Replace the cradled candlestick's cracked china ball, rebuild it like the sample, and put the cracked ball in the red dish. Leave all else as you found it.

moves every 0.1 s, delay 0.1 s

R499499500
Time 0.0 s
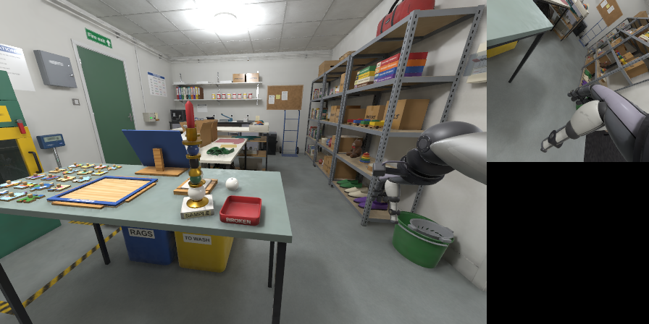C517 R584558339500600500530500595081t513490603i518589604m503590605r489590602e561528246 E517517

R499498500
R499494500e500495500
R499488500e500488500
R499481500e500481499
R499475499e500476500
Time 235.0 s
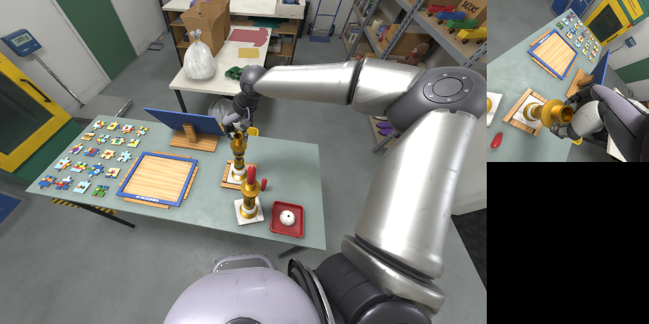C557 R494605340528596494406528519026t513513604i513566605m505537562r492534555e561541296 E495557

R499499496500421501500
R500499496500421501500
R501500496500420501500
R501500496499420500500e473516513
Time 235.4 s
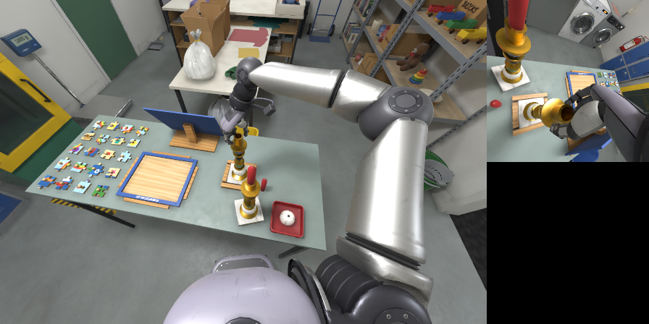C557 R494605340522596518425528440026t513513604i513566605m505537562r492534555e556550302 E495557

R501500497499421500500e472512511
R501499498500421500500
R502499498500421500500
R502499498500422500500e482502504
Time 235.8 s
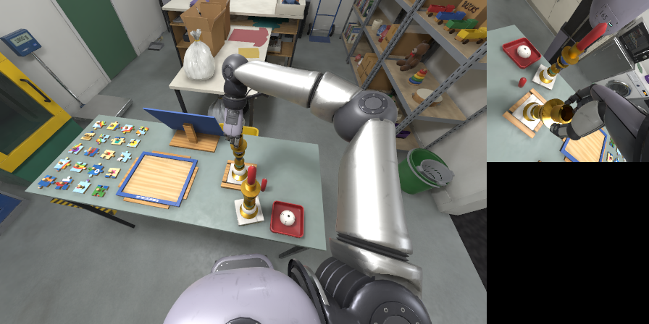C557 R494605340500596528498528404026t513513604i513566605m505537562r492534555e549552305 E495557

R502499499500424499500
R502499500500428499500
R501498501500441499500
R500498500500457499500e500499500
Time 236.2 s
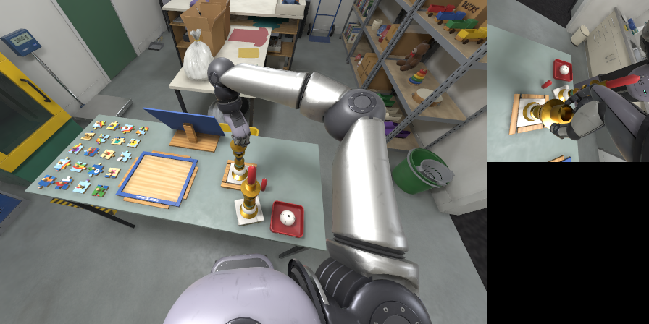C557 R494605340481596520567528431026t513513604i513566605m505537562r492534555e546551305 E495557

R500499499499475500500
hold
R500500499500495500500
hold
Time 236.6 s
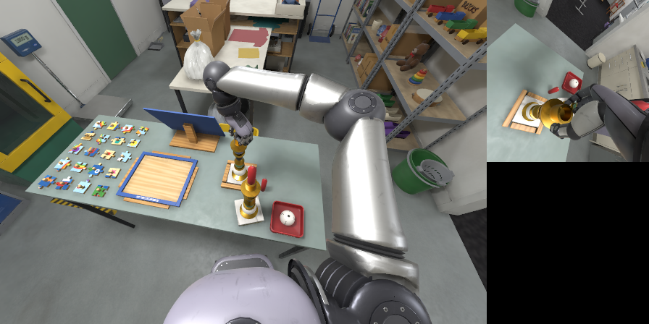C557 R494605340477596515580528447026t513513604i513566605m505537562r492534555e546552305 E495557

R499499499
hold
Rt500504500i500496500
Rt500512500i500488500
hold
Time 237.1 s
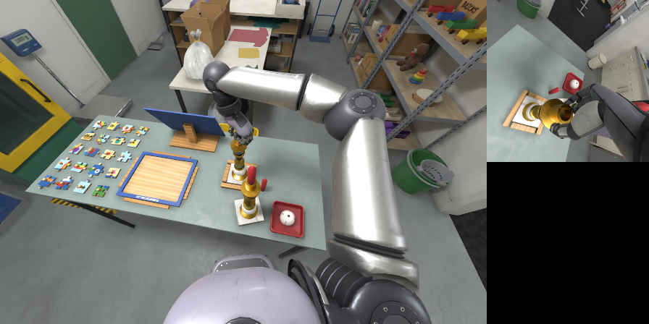C557 R494605340477596515581528448023t513514604i513564605m505537562r492534555e546552305 E495557

Rt500501500i500498500
Rt501505498i501495498m500500499r500500499
Rt501510497i501490497m500500497r500500497
R499500499500502500500t501514497i501487497
R499499499500508500500t501513497i501488497m500500497
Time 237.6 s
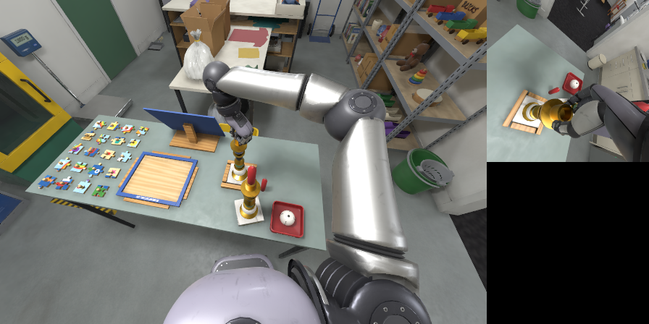C557 R494605340477596515581528448017t513519604i513559605m505537560r492534553e546552305 E495557

R499499499500517500500t501514497i502486497m500500497r500500498
R498499498500534500500r500500498
R497499498500551500500m500500497r500500498
R497499498500564500500e505504500
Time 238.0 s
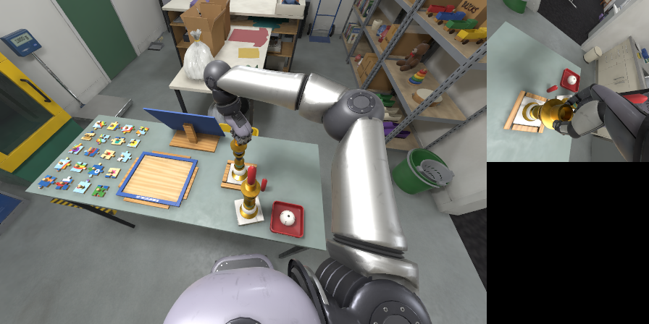C557 R494605340481596520567527431016t512519604i513559605m505537557r492534551e545552305 E495557

R496499498500572500500m500500498r500500498
R496500499500576500500m500500498
R496500499500577500500e520499496
R496499500500578500500m500501498r500501498e524497494
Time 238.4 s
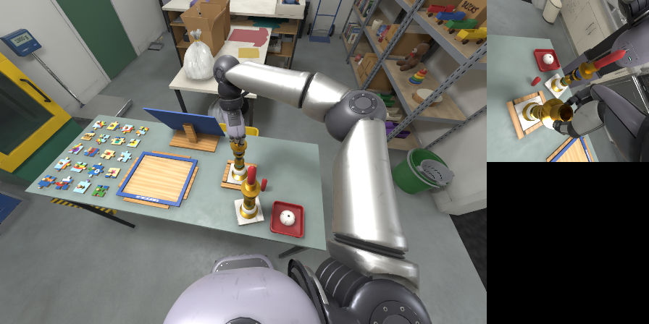C557 R494605340500596528499528404016t512519604i514559605m505537554r492534549e549552305 E495557

R496499501500578500500e526494492
R497499501500578500500e527489489
R497499502500578501500
R498499502500578501500t504514496r500501500
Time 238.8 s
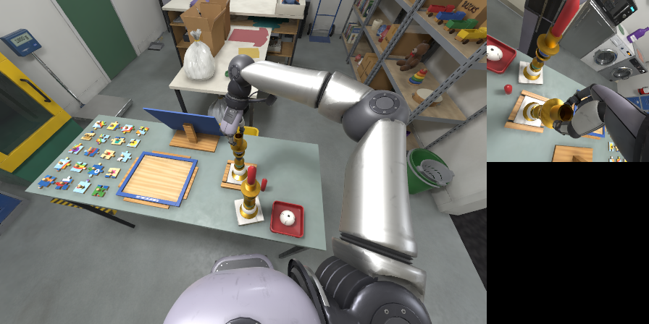C557 R494605340522596518427528438017t512519604i514559605m505538553r492535547e557550302 E495557

R499499502500577501500e519476483
R499499502500577501500
R500500502500577501500
R500499501501578500500e492459478
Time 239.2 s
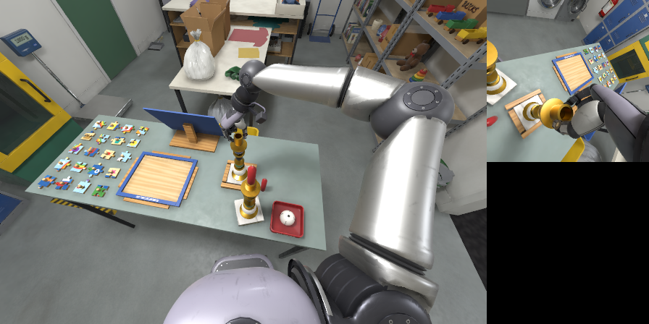C557 R494605340528596496405528515017t513519604i514559605m505538553r492535547e561541296 E495557

R501499501500578500500
R501499501500578500500
R502499500501578500500
R502499500501578499500e447460476
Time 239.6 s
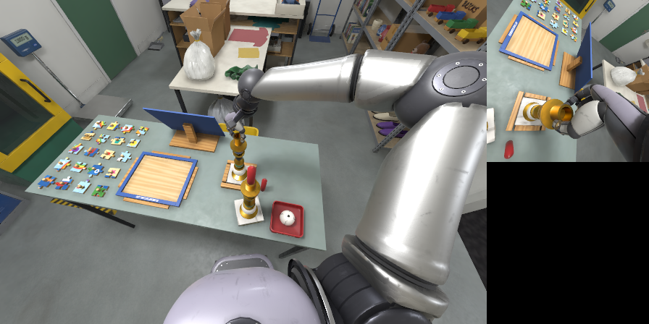C557 R494605341514596476448528581017t512519604i513559605m505538553r492535547e553527289 E495557

R502499499501578499500
R502499498501578499500
R502499498501578499500e445487486
R502499497500578499500
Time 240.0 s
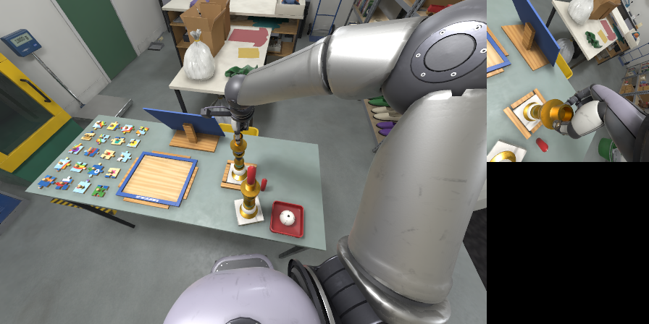C557 R494605341491596473527528592017t512519604i513559605m505538553r492535547e535518283 E495557

R501499497500578499500
R500499496500578499500e458508500
R499499496500578499500e464512503
R499500496499578499500e471515507
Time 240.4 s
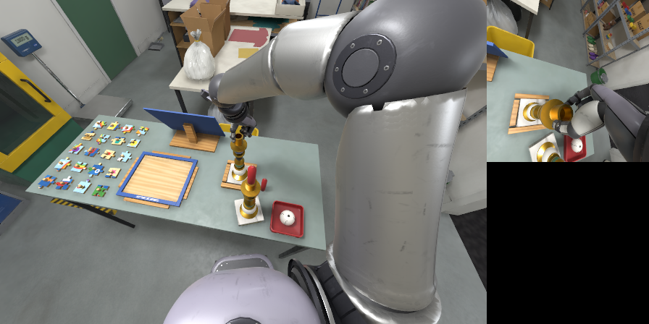C557 R495605341474596489587528540017t513519604i513559605m505538553r492535547e522519282 E495557

R498500496499578500500e476517509
R497499496499575500500e482517511
R497499496499571500500e488515511
R497499497499557500500
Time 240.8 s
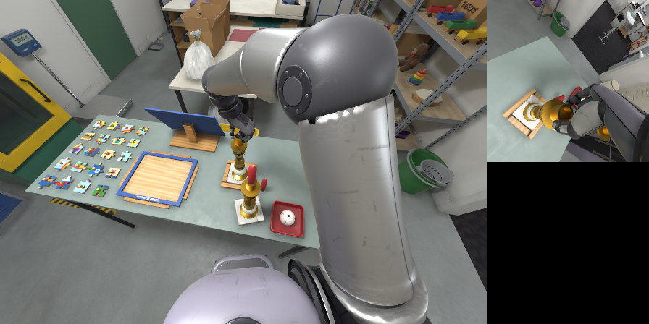C557 R495605340475596512588528461017t512519604i513559605m505538553r492535547e516524285 E495557

R497499498499542500500
R498499498499525500500
R498499499
hold
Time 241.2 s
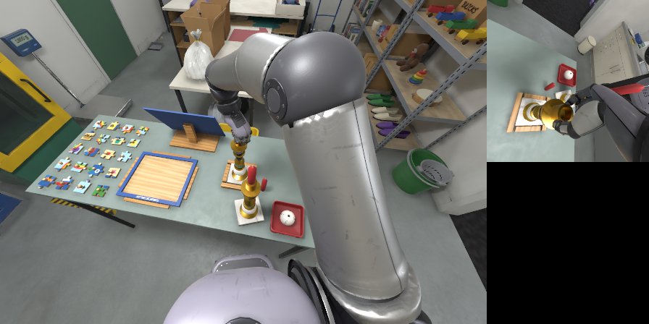C557 R494605340483596521561528426017t513519604i513559605m505538553r492535547e514526286 E495557

hold
hold
hold
R499499499500492500500t501507499i500493498
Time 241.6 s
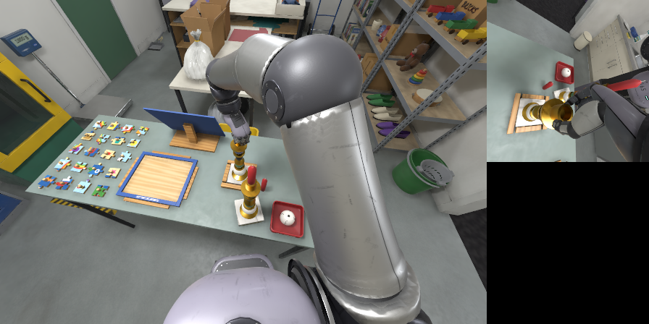C557 R494605340483596521560527424017t513519604i513559605m505538553r492535547e514527287 E495557

R500499500500482500500t499500500i500499500
R501499501501465500500t500498500i500501500
R501499501501449500500t500497500i501502500e507490492
R501500502500436500500t500496500i501503500
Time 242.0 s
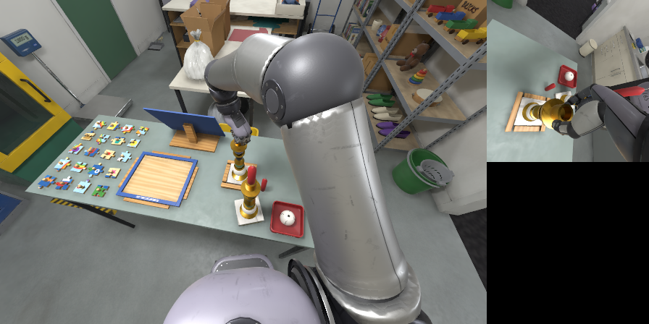C557 R494605340479596517575527440019t513518604i513561606m505538553r492535547e514525285 E495557

R500500502500428500500t500495500i501504500m500499502r500499502
R500499502500424500500t500497500i500504500m500499506r500499504e521484491
R499499502500423500500i499502500m500498506r500499505
R499499502500422500500m500499506r500499505
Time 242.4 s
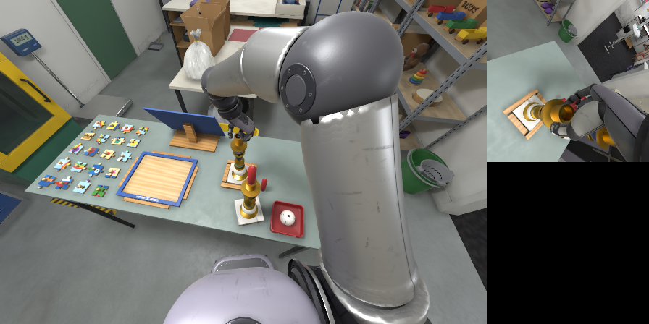C557 R494605340472596497595528510025t513514604i514565606m505537556r492534550e521520282 E495557

R498499502500422500500m500500504r500499504e538491499
R497499501500422500500
R496499501501422500500m500501502r500500502e550502508
R496499500501422500500e554509512
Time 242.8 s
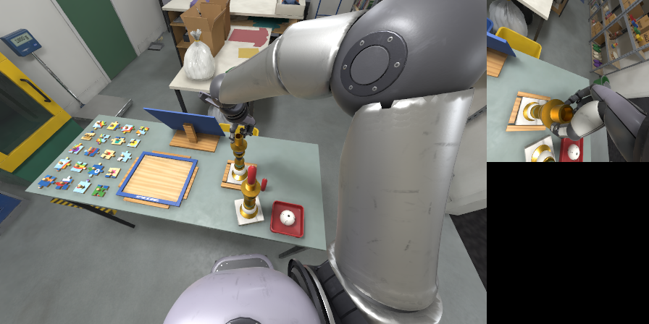C557 R494605341484596476554528579025t513513604i513565606m505536561r492533555e533518283 E495557

R496500500501422500500m500500501e557518517
R497500499501423500500e558528520
R497500499501423500500
R498499499501423500500
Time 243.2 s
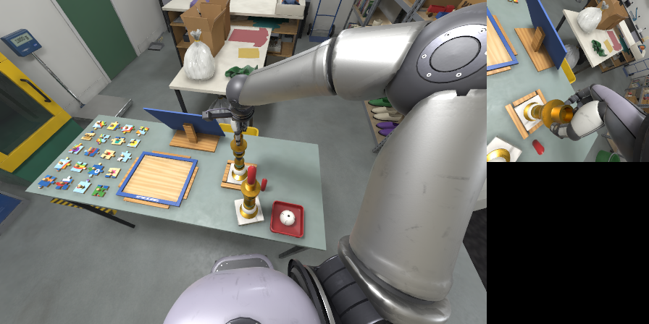C557 R493606340507596473475528593025t513513604i513565606m505537562r492534556e551525288 E495557

R498499499501422500500
R498499498500422500500e528548523
R498500497500422500500
R499500497500422501500
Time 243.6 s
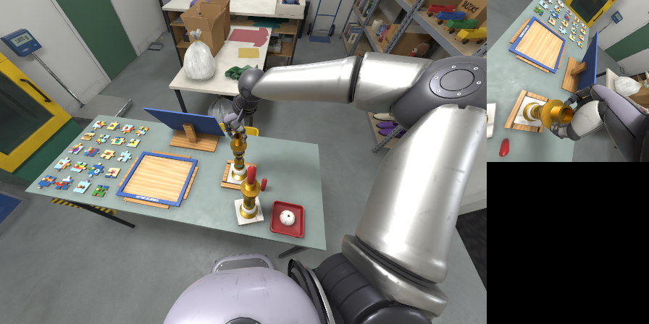C557 R493605340526596487414528542025t513513604i513565606m505537562r492534556e561539296 E495557

R499499496500422501500
R500499496500422501500e486529518
R500499496500422501500e480524517
R500500496500422500500e475519515
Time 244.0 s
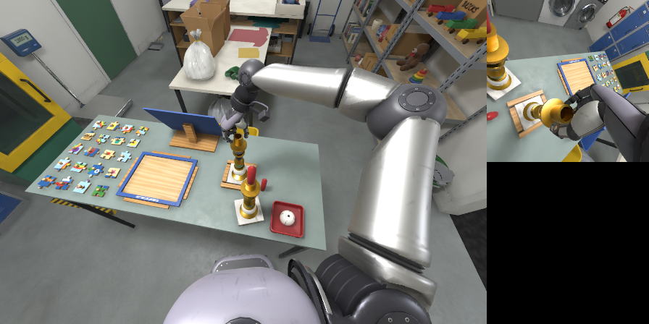C557 R494605340526596511411528463025t513513604i513565606m505537562r492534556e558549301 E495557

R501500496500421500500e474514512
R501500497500421500500e473510510
R502499497499422500500
R502499498499422500500
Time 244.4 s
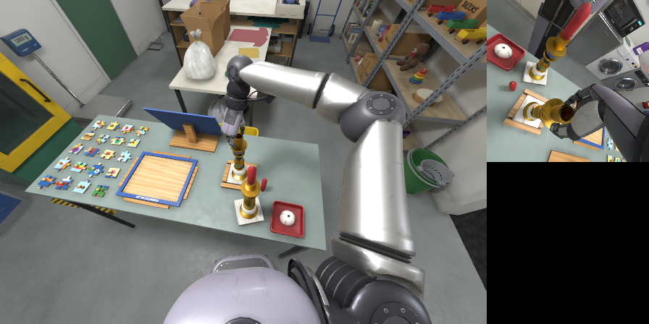C557 R494606340508596527471528409025t513513604i513565606m505537562r492534556e550553305 E495557

R502499499500423500500
R502499500500425499500e488499501
R502499500500429499500
R501499500500442499500e499501500
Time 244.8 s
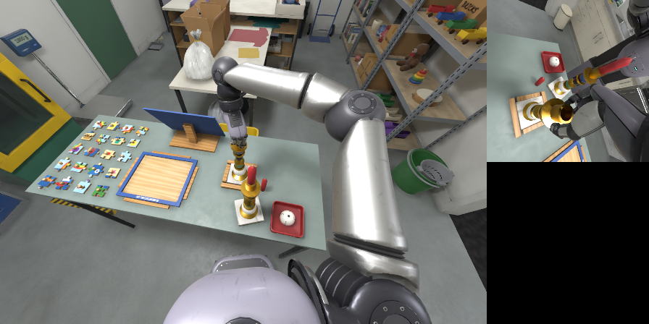C557 R494606340486596524549528417025t513513604i513565606m505537562r492534556e546553305 E495557

R500499500500458499500e502508502
R500499500500475500500
hold
hold
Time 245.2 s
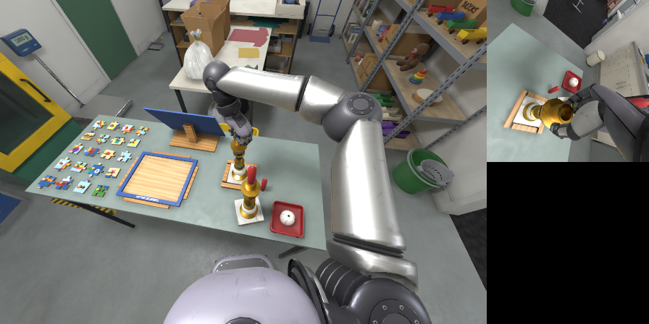C557 R494605340477596515580528447025t513513604i513565606m505537562r492534556e546554306 E495557

hold
hold
hold
Rt500508501i500491500
Rt500512501i500488500
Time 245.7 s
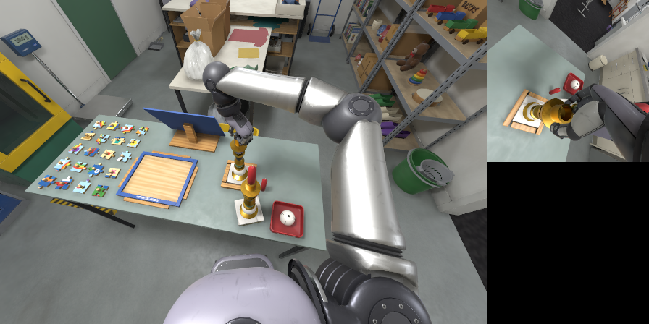C557 R494605340476596515581528449023t513514604i513564606m505537562r492534556e546555306 E495557

Ri500489500
Rt500501499i501496499
Rt500506497i501491497m500500498r500500499
Rt501512496i502486496m500500497r500500497
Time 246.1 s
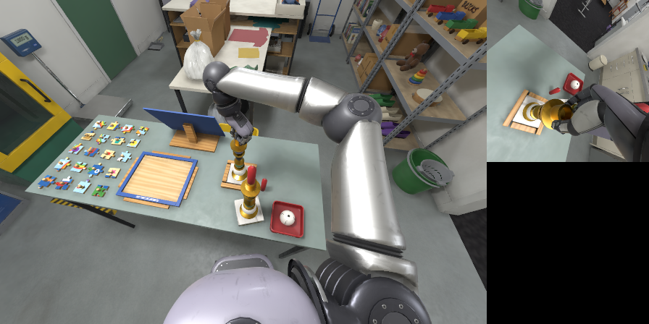C557 R494605340476596515581528449017t513518605i513560606m505537562r492534555e546555306 E495557

R499499499500504500500t501514497i502485496
R498499498500510500500t501514497i502485496m500500497e497495499
R498499498500524500500m500500497r500500498
R497499498500540500500r500500498
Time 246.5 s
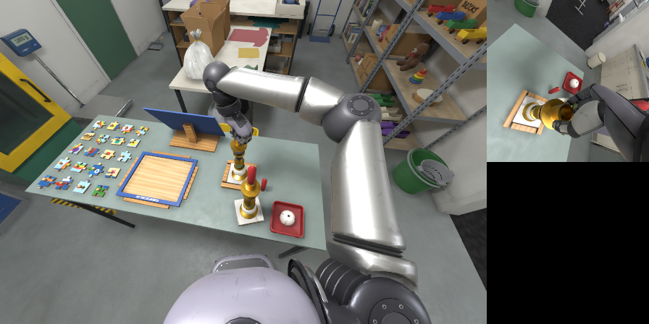C557 R494605340478596517576527441016t512519604i513559605m505537558r492534552e546554306 E495557

R497499498500555500500t502514497m500500497r500500498
R496499498500565500500
R496499498500571500500m500500498r500500498
R496499499500573500500m500500498r500500498e515501498
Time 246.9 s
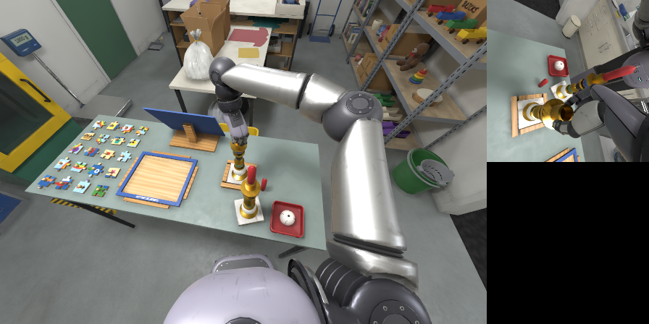C557 R494605340493596527525528407016t513519604i513559605m505537555r492534550e546553305 E495557

R496499499500574500500e520500497
R496499500500575500500e524499495
R496499501500575500500m500501499r500501499
R497499501500575500500
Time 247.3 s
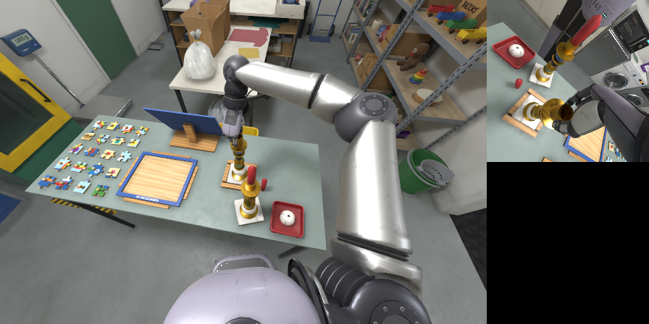C557 R494606340515596524449528419016t513519604i513559605m505537554r492534549e553553304 E495557

R497499502500575501500
R498499502500575501500
R498499502500575501500m500500499r500501499e519478484
R499499502500575501500
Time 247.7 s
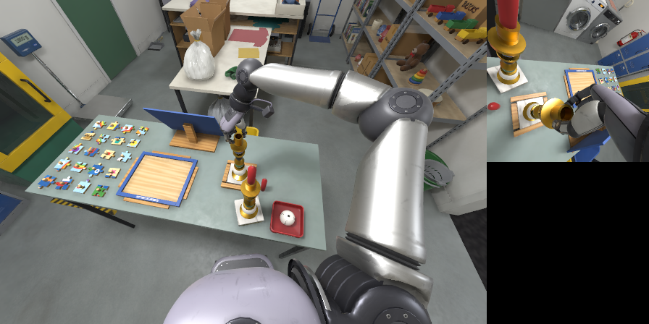C557 R494606340528596505406528482017t513519604i513559605m505538553r492535548e560547300 E495557

R500499502500575501500
R500499502500574501500e496463480
R501499501500574500500
R501499501500575500500e474458479
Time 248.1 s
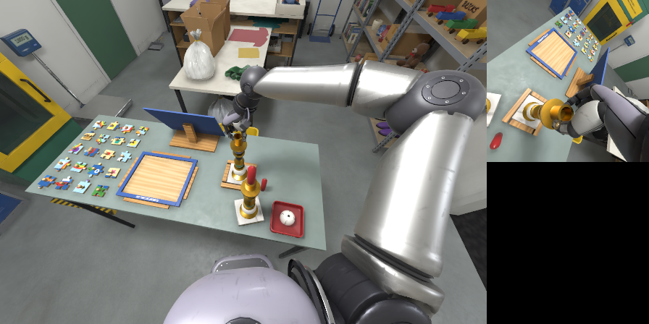C557 R494606341523596483422528556017t512519604i513559605m505538552r492536547e560536294 E495557

R502499500500575500500
R502499500501575500500t503514496r499501500
R503499499501575500500e450467480
R503499499501576500500
